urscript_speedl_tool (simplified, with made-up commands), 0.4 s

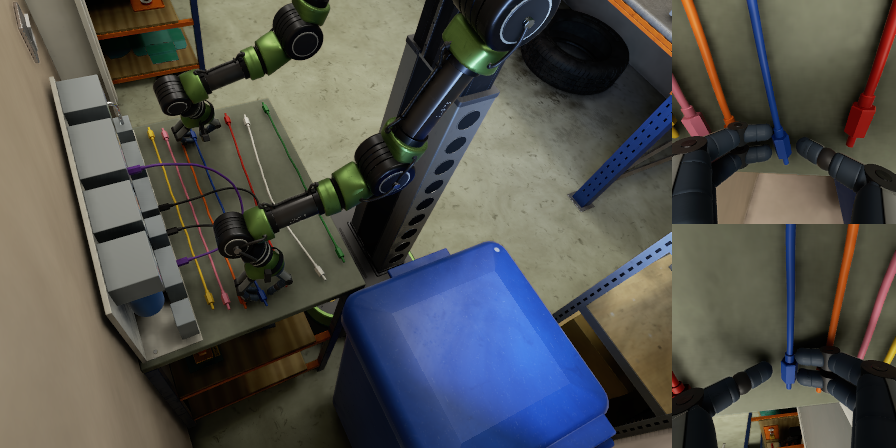R -266 1081 941, -18 97 14, -86 -9 -50, 22, tips 0 -20 129, 12 19 130, -12 19 130. L -33 1081 459, -2 97 -23, 96 8 25, 22, tips 0 20 129, 12 -19 131, -12 -19 131. Base. Camera 1084, 12 84 53, 99 -14 0

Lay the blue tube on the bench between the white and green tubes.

right: speedl(in_tool([-0.002, 0.003, 0.004, 0.00, 0.00, 0.00]), a=5)
right: rq_move(234)
right: set_thumb([0.000, 0.020, -0.002])
right: set_index([0.000, -0.016, 0.000])
right: set_middle([0.000, -0.016, 0.000])
left: speedl(in_tool([0.007, -0.005, 0.001, 0.00, 0.00, 0.00]), a=5)
left: rq_move(234)
left: set_thumb([0.000, -0.017, 0.000])
left: set_index([0.000, 0.017, 0.000])
left: set_middle([0.000, 0.017, 0.000])
set_base([0.000, 0.000, 0.000])
